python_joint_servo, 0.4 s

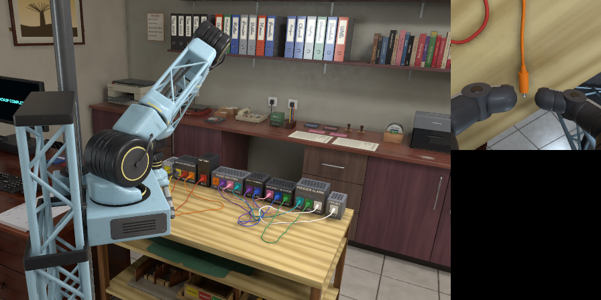R joints -34 51 41 131 -74 36 -139, 226 417 849, 1 -9 -100, 8 -99 9, 17, tips 0 -21 158, 30 124 157, 0 19 160, -30 124 157. Torso joints 585. Base. Camera -5 -985 1565, 33 89 -31, 94 -34 4
arm.servo_j([-0.588, 0.892, 0.720, 2.279, -1.285, 0.620, -2.432])
arm.gripper.move(0.017)
arm.move_thumb(0.000, -0.021, 0.158)
arm.move_index(0.030, 0.124, 0.157)
arm.move_middle(0.000, 0.019, 0.160)
arm.move_ring(-0.030, 0.124, 0.157)
torso.move(0.585)
base.move(0.000, 0.000, 0.000)

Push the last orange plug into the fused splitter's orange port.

arm.servo_j([-0.616, 0.960, 0.646, 2.242, -1.374, 0.586, -2.383])
arm.gripper.move(0.012)
arm.move_thumb(0.000, -0.020, 0.158)
arm.move_index(0.030, 0.125, 0.157)
arm.move_middle(0.000, 0.017, 0.160)
arm.move_ring(-0.030, 0.125, 0.157)
